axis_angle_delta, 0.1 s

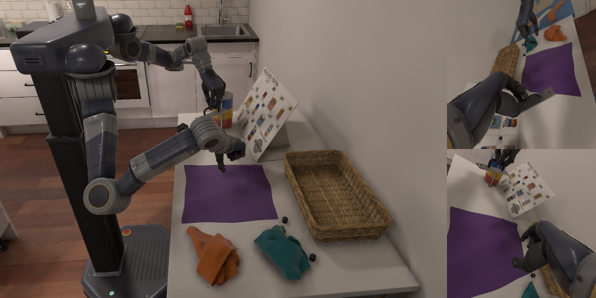R 452 -245 1023, 8 11 -99, 56 82 14, 26, tips 15 19 124, 15 75 125, 7 44 74, -10 41 66, -21 39 60. L 414 70 1074, 1 -2 -100, -54 84 -3, 2, tips 15 -37 124, 23 -54 126, 6 -54 125, -10 -42 56, -22 -42 51. Base. Camera 378 -1035 1604, 6 83 -55, 100 -7 0

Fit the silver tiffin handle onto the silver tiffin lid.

right position: 0.0 0.0 0.0; rotation: -0.57 0.20 0.80 0.1; gripper: 2.6; thumb: 0.0 0.0 0.0; index: 0.0 -0.1 0.0; middle: 0.0 0.0 0.0; ring: 0.0 0.0 0.0; little: 0.0 0.0 0.0
left position: -0.1 1.5 1.4; rotation: 0.01 0.05 1.00 6.5; gripper: 0.0; thumb: 0.3 -2.1 -0.9; index: -0.2 1.2 -0.5; middle: -0.1 0.9 -0.5; ring: 0.0 0.0 0.1; little: 0.0 0.0 0.0
base: 0.0 0.0 0.0
